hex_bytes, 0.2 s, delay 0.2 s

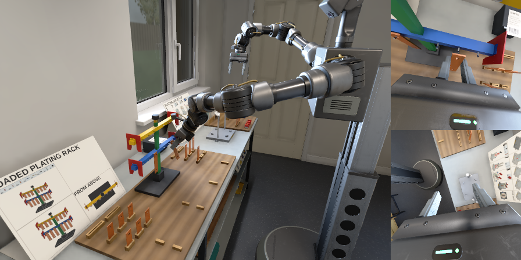R 268 178 1530, -17 92 -34, -90 -1 43, 76. L -96 470 1021, -53 82 22, 38 0 92, 25. Base. Camera 654, 0 36 93, 100 -1 0

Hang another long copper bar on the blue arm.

8008008008008008004E280A7FF8457FC8947FEFEB800800800
